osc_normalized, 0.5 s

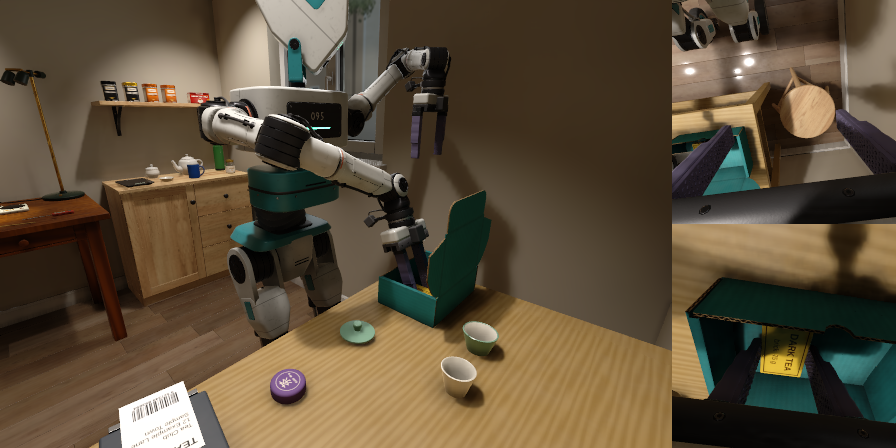R 513 -7 28, 39 0 -92, 0 100 0, 54. L 341 280 324, 0 0 -100, 0 100 0, 128. Base. Camera 835 -636 426, -66 68 -32, 72 70 0

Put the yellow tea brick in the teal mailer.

[0.001, -0.001, -0.037, 0.000, 0.000, 0.000, -0.08, 0.000, 0.000, 0.000, 0.000, 0.000, 0.000, -1.00, 0.000, 0.000, 0.000]
